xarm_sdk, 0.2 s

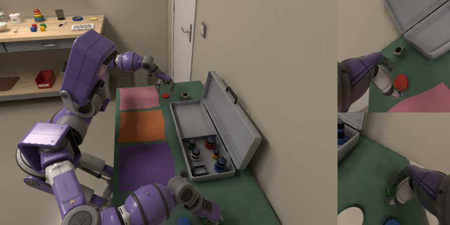R 647 -285 815, 0 0 -100, 100 -9 0, 34, tips 15 21 124, 24 70 126, 6 69 125, -10 41 66. L 412 505 851, -1 -1 -100, -97 -25 1, 68, tips 15 -5 125, 23 -88 125, 7 -88 125, -10 -40 66. Base. Camera 535 -638 1613, -7 77 -64, 100 9 0
right.set_servo_cartesian([647.3, -284.5, 814.8, 179.9, 0.0, 84.9])
right.set_gripper_position(302)
right.move_thumb(15.0, 20.5, 124.4)
right.move_index(23.8, 69.9, 125.7)
right.move_middle(5.9, 69.3, 125.4)
right.move_ring(-9.8, 40.5, 65.5)
left.set_servo_cartesian([411.9, 505.0, 850.9, 179.6, -0.4, -75.3])
left.set_gripper_position(600)
left.move_thumb(15.0, -5.3, 124.5)
left.move_index(23.4, -87.7, 125.4)
left.move_middle(6.7, -88.5, 125.4)
left.move_ring(-9.9, -40.4, 65.7)
base.move(0.0, 0.0, 0.0)

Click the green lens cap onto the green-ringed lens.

right.set_servo_cartesian([646.8, -284.5, 813.4, 180.1, 0.0, 84.9])
right.set_gripper_position(146)
right.move_thumb(18.0, 50.5, 115.4)
right.move_index(21.8, 55.9, 121.7)
right.move_middle(6.0, 56.3, 120.4)
right.move_ring(-9.8, 40.5, 62.7)
left.set_servo_cartesian([412.0, 505.0, 851.0, 179.6, -0.4, -75.3])
left.move_thumb(15.0, -5.2, 124.5)
left.move_index(23.4, -87.3, 125.4)
left.move_middle(6.7, -88.6, 125.4)
left.move_ring(-9.9, -40.6, 65.6)
base.move(-0.1, 0.1, 0.0)
